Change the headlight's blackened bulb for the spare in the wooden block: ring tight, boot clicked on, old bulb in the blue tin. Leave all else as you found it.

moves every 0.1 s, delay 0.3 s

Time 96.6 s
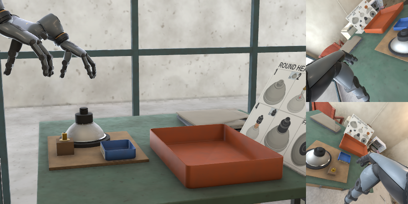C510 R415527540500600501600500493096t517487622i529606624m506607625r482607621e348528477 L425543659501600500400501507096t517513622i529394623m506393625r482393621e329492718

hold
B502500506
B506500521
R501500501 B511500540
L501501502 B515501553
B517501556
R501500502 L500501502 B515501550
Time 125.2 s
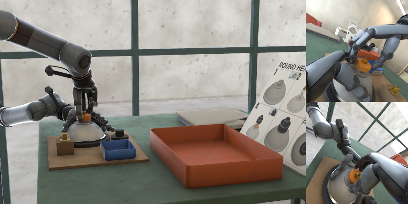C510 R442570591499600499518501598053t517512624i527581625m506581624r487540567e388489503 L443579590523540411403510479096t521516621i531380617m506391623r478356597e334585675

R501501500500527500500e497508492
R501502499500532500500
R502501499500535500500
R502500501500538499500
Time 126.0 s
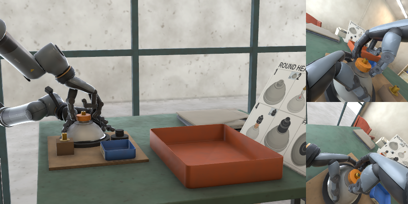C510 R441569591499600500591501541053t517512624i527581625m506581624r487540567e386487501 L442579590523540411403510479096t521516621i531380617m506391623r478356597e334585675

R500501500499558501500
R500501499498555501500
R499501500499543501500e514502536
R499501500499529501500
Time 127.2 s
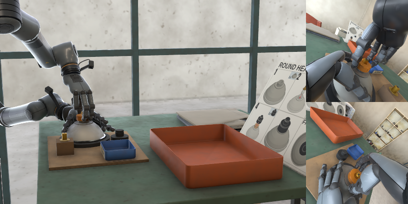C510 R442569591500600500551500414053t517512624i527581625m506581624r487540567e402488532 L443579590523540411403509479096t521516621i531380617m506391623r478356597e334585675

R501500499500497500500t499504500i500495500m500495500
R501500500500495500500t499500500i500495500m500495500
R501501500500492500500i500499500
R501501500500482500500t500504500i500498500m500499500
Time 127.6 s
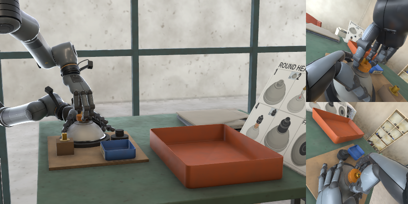C510 R442569591500600500554500416044t517516624i526577625m506577624r487540567e402488531 L443579590523540411403509479096t521516621i531380617m506391623r478356597e334585675

R501500501500470500500t501512498i500495499m500497499r500500498
R502500501500457500500t502519496i499491498m500493498r500500497e485494466
R502500500501447500500t502520496i499490498m500491497
R502500500501443500500t502521496i499489498m500490497r500500497e475501453
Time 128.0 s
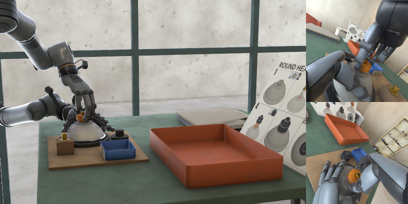C510 R442569591500600500570500429042t517516624i526575625m506574625r487540567e401487528 L443579590523540411403509479096t521516621i531380617m506391623r478356597e334585675

R502500501501442500500r500500497
R501499501501443499500e473502464
R501499501501445499500r500500497
R501499501501455499500e486490490
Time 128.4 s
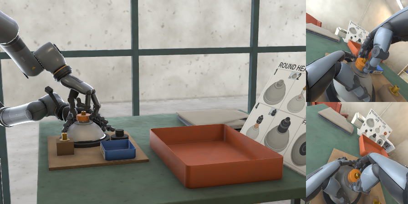C510 R442569591499600499600501501039t517518624i526574624m506573624r487541563e393487511 L443579590523540411403509479096t521516621i531380617m506391623r478356597e334585675

R501499501501467500500
R501499501501473500500r500501498
R501499501501474500500
R501499501501474500500
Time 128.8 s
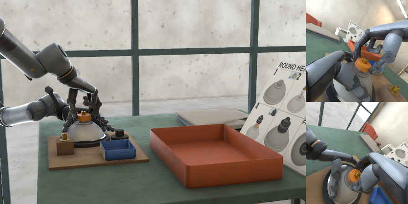C510 R441569591500600499574501568039t516518624i526573625m506573624r487541560e385485501 L443579590523540411403509479096t521516621i531380617m506391623r478356597e334585675

R500499501500474500500t503521496r500501498e506513499
R500499501500473500500e508528492
R500499500500472500500e509532493
R499499500500470500500e511531498
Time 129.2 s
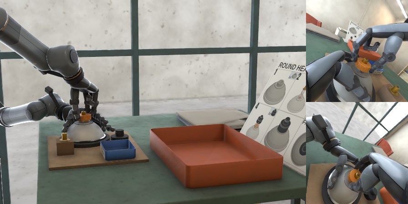C510 R442569591500600500542500591039t516518624i526573625m506573624r487542558e385481503 L443579590523540411403510479096t521516621i531380617m506391623r478356597e334585675

R499499500500462501500
R499498500500453501500
R499498500501446500500e527522530
R499498500501443500500
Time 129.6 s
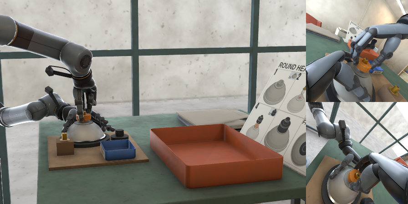C510 R442569591501600499499501600038t517518624i526573625m506573624r486542556e388494501 L443579590523540411403509479096t521516621i531380617m506391623r478356597e334585675

R499499499500442500500e526512545
R500499499499441500500
R500499499499441499500e517502547
R500499499499442499500
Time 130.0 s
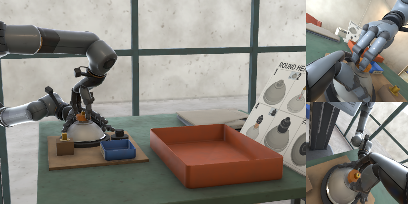C510 R442569590500600501427500569038t517518624i526573625m506572624r486542556e399504513 L443579590524540411403509478096t521516621i531380617m506391623r478356597e334585675

R500500499499452499500e508496533
R501501500498465500500e503491524
R501501499498480500500
Re500494506
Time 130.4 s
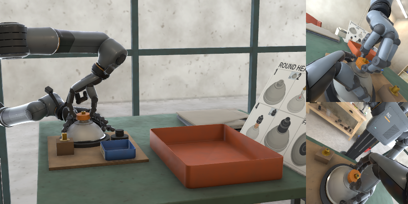C510 R442568590500600502400500499038t517518624i526573625m506572624r486542556e406506532 L443579590524540411403510478096t521516621i531380617m506391623r478356597e334585675

R501501499499499499500
hold
Rt501518496i499493498m500494498
Rt500508499i500497500m500497500
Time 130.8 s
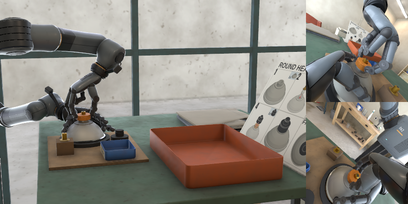C510 R442568590499600501406499465038t518518624i526572624m506572624r486542556e407503538 L442579590523540411403510479096t521516621i531380617m506391623r478356597e334585675

R501500499500501500500t500499500i500501500m500501500
R500500499500502500500
R500501500500503500500t500498500i500501500m500501500
R501501500500504500500t500498500i500502500m500502500
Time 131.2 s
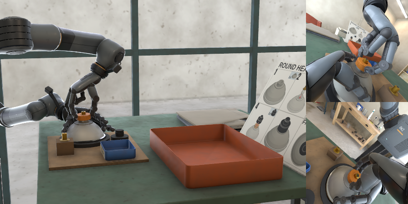C510 R442568590500600500406500466039t517518624i526573625m506573624r486542556e407503538 L443579590523540411403510479096t521516621i531380617m506391623r478356597e334585675

R501501500500506500500t500496500i500505500m500505500r500500501
R501501500500515501500t500495500i501507500m500507500r500499505
R501501500500527501500t500497500
R501501499500536501500r500499505e496499479
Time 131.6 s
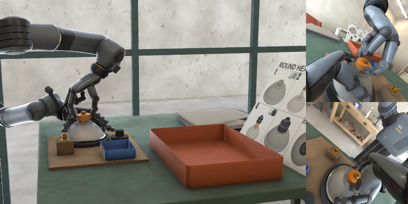C510 R442568590500600500404500471044t517515624i526575625m506575624r486542556e407503538 L443579590523540411403510479096t521516621i531380617m506391623r478356597e334585675

R500501499500542501500t500501499r500499505
R500501500500544500500m500501500r500499505e490492468
R501500500500544500500t500501500
R501500501500539501500r500500502
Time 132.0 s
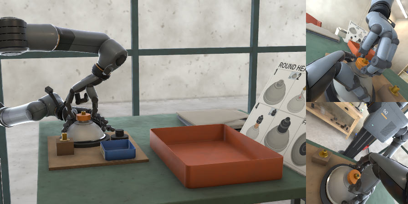C510 R442569590500600500401500514054t517511624i527581625m506581624r487541562e406503532 L443579590523540411403509479096t521516621i531380617m506391623r478356597e334585675

R500501500501531501500
R501501500501519500500
hold
R501501500
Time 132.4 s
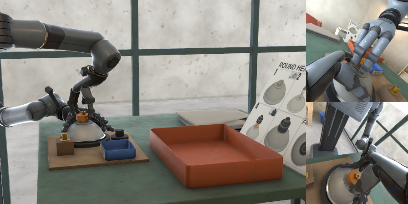C510 R441569590500600499427500568053t517512624i527581625m506581624r487540566e401500519 L443579590523540411403510479096t521516621i531380617m506391623r478356597e334585675

hold
Rt500501500i500498500m500499500
Rt500505500i500495500m500495500
R501501500500498501500e501496504
Rt500505500i500495500m500495500e501496504
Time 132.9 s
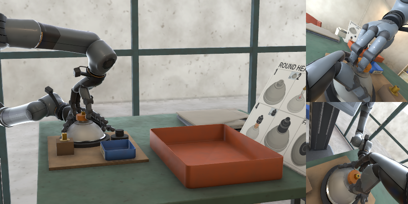C510 R441569590500600500435500576053t517512624i527581625m506581624r487540567e399499514 L443579590523540411403510479096t521516621i531380617m506391623r478356597e334585675

R501500501500498500500t500499500i500495500m500496500
R501500500500496500500i500495500m500496500
R501501500500493500500i500495500m500496500
R501501500500484500500i500495500m500496500
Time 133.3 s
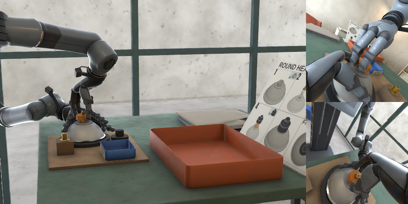C510 R441569590500600500434500575044t517515624i526575625m506576624r487540567e399498515 L443579590523540411403509479096t521516621i531380617m506391623r478356597e334585675

R501501500500472500500i500501500m500496500
R502502499500463499500t500507499i500498499m500499499e513508529
R502502499500457499500t500515498i500495499m500497499r500500497
R502502499500455500500t501521496i499490498m500493498e510505534
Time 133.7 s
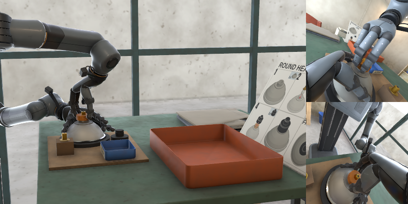C510 R441569590500600500421500561042t517513624i526571625m506572624r487540567e401500518 L442579590524540411403510479096t521516621i531380617m506391623r478356597e334585675

R502502499499455500500i499490498m500491498r500500497
R501502500499461499500t501520496i499488497m500490497r500500497
R501502500500471499500r500500497e503500514
R501501500500483500500r500500497
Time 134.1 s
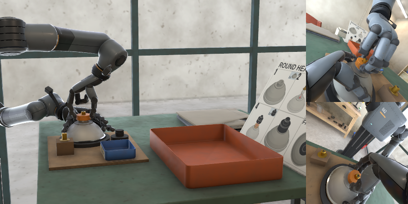C510 R442569590499600501400499501038t517517623i526571624m506572624r487540564e406503531 L442579590523540411403510479096t521516621i531380617m506391623r478356597e334585675

R501499500i499489498r500500497
hold
Rr500501497
hold
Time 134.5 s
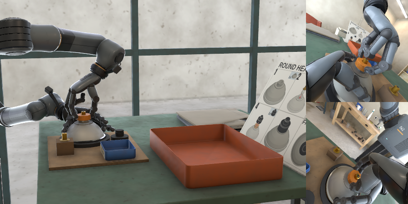C510 R442569590499600500406500465037t517517623i526571624m506571624r487540560e407503538 L442579590523540411403510479096t521516621i531380617m506391623r478356597e334585675

hold
R501500501500501500500t501512499i499493499m500494499
R501500500500502500500t500502500i500499500m500499500r500500501
R501501500500502500500t500499500i500501500m500501500
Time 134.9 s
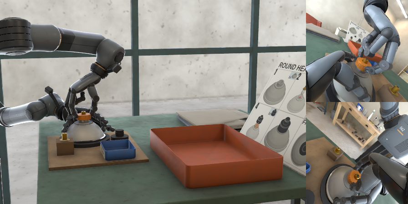C510 R442568590500600500406500465037t517517623i526571625m506571624r487541557e407503538 L443579590523540411403509479096t521516621i531380617m506391623r478356597e334585675

R501501500500502500500t500499500i500501500m500501500
R501501500500504500500t500499500i500502500m500502500
R501501500500507500500t500498500i500502500m500502500
R501501500500518500500t500494500i501510500m500508500r500499503
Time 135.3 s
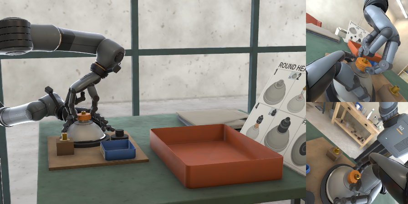C510 R442568590500600500405500468041t517515624i526572625m506572625r487541558e407503538 L442579590523540411403510479096t521516621i531380617m506391623r478356597e334585675

R501501500500530501500t500495500i501508500r500499505e497498486
R501501499500538501500t500498500m500506500r500499506
R501501500500542501500t500501500r500500505
R500501500500544501500e489494467
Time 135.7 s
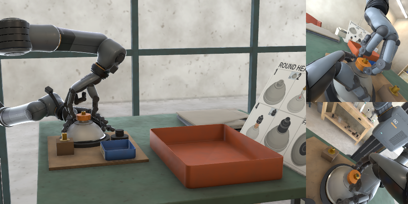C510 R442569590500600500401500488050t517511624i526578625m506578625r487541560e407503536 L443579590523540411403510479096t521516621i531380617m506391623r478356597e334585675

R500500500500543501500r500500502
R500500500501537500500t500501500
R501501500501529500500r500500501e488493476
R501501500501516501500
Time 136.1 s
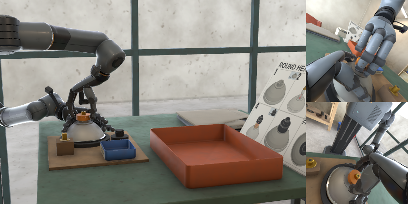C510 R441569590500600499413500549054t517511624i527581625m506581625r487540565e404502525 L443579590523540411403509479096t521516621i531380617m506391623r478356597e334585675

R501501501501505500500
R501501500500501500500
hold
hold
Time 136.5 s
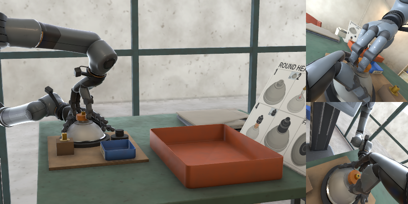C510 R441569590500600500435500576053t517512624i527581625m506581625r487540566e399499515 L442579590523540411403510479096t521516621i531380617m506391623r478356597e334585675

R501501500500499500500t500503500i500497500m500497500
R501501500500498500500t500505500i500495500m500495500
R501501500500497500500m500495500
R501501500500497500500t500504500i499494500m500495500
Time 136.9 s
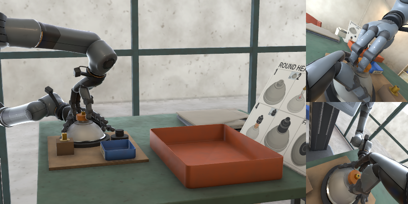C510 R441569590500600500435500576053t517512624i527581625m506581625r487540567e399499515 L443579590523540411403509479096t521516621i531380617m506391623r478356597e334585675

R501501500500496500500t500499500i499494500m500495500
R501500500500492500500i499494500m500495500
R501501500500482500500i499494500m500499500
R501501500500470500500t500502500i500498500m500499500e511506524
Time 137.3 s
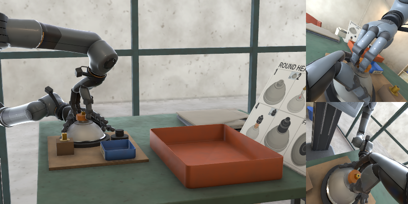C510 R441569590500600500432500573043t517515624i526575625m506575625r487540567e400499515 L443579590523540411403509479096t521516621i531380617m506391623r478356597e334585675

R502501499500461500500t501510499i500496499m500496499r500500499
R502502499500457499500t501518498i499492498m500492498r500500497e513506534
R502502499500455499500t501521496i499489497m500490497
R502502500500455500500r500500497e507502531
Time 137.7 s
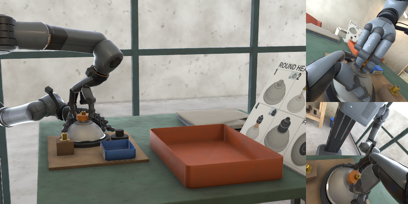C510 R441569590500600500411500546042t517514624i526571625m506573625r487540567e403501521 L443579590523540411403510479096t521516621i531380617m506391623r478356597e334585675

R502502500499463500500t502521496i499487497m500489497r500500497
R501502500499474500500r500500497
R501500500500486500500r500500497
R501499500
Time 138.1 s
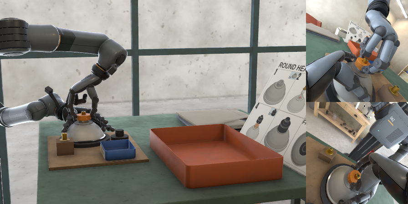C510 R442569590499600501402500483038t516517623i526571625m506572625r487540563e407503535 L442579590523540411403509479096t521516621i531380617m506391623r478356597e334585675

Ri499488497r500501497
hold
hold
R500497501r500501498
